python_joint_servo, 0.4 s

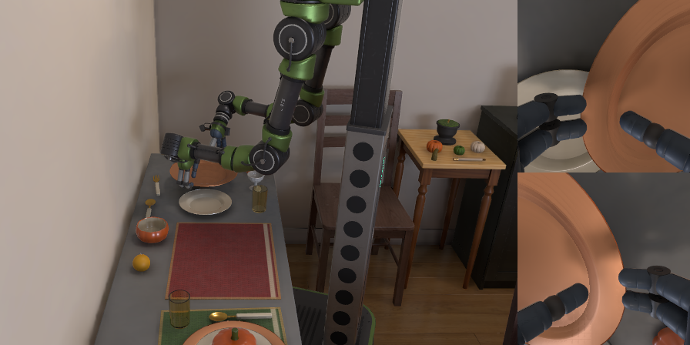R joints 12 3 87 56 -98 85, 477 -175 832, 1 29 -96, -4 -96 -29, 26, tips 0 -22 130, 12 21 131, -12 23 132. L joints -7 5 84 57 -86 91, 487 41 833, -1 -29 -96, -4 -96 29, 28, tips 0 22 130, 12 -23 131, -12 -22 131. Torso joints 696. Base. Camera -243 1730 1768, 24 -87 -44, -96 -29 4
right.servo_j([0.217, 0.049, 1.521, 0.981, -1.714, 1.476])
right.gripper.move(0.026)
right.move_thumb(0.000, -0.022, 0.130)
right.move_index(0.012, 0.021, 0.131)
right.move_middle(-0.012, 0.023, 0.132)
left.servo_j([-0.114, 0.088, 1.474, 0.993, -1.506, 1.596])
left.gripper.move(0.028)
left.move_thumb(0.000, 0.022, 0.130)
left.move_index(0.012, -0.023, 0.131)
left.move_middle(-0.012, -0.022, 0.131)
torso.move(0.696)
base.move(0.000, 0.000, 0.000)

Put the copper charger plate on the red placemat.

right.servo_j([-0.001, 0.001, 1.571, 0.991, -1.607, 1.548])
right.gripper.move(0.012)
right.move_index(0.012, 0.017, 0.129)
right.move_middle(-0.012, 0.010, 0.126)
left.servo_j([0.091, -0.050, 1.625, 0.995, -1.612, 1.545])
left.gripper.move(0.012)
left.move_index(0.012, -0.010, 0.125)
left.move_middle(-0.012, -0.016, 0.128)
